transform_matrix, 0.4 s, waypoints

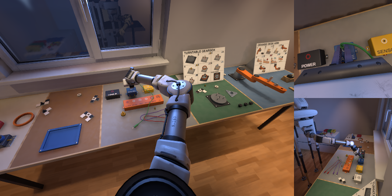R 951 269 847, 59 26 -77, 40 -92 0, 11. Base. Head 10 44. Camera 251 14 1410, 71 12 -69, 17 -98 0
matrix: 0.703 0.400 0.588 0.951 0.307 -0.916 0.257 0.269 0.642 0.000 -0.767 0.847; gripper: 0.011
base: 0.000 0.000 0.000
head: 0.174 0.768

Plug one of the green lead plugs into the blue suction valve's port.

matrix: 0.703 0.400 0.588 0.951 0.307 -0.917 0.257 0.269 0.642 0.000 -0.767 0.841; gripper: 0.000
head: 0.176 0.769
